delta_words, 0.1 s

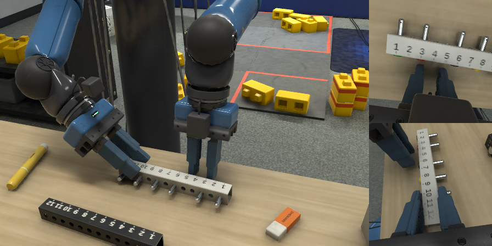R -96 398 528, 73 61 -31, -40 0 -92, 25. L 20 409 521, -7 98 -16, -92 0 39, 23. Camera 427, -2 52 86, 100 3 0

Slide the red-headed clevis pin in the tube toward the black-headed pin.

R right 0 tipaway 0 close 25 L right 13 near 9 tipaway 0
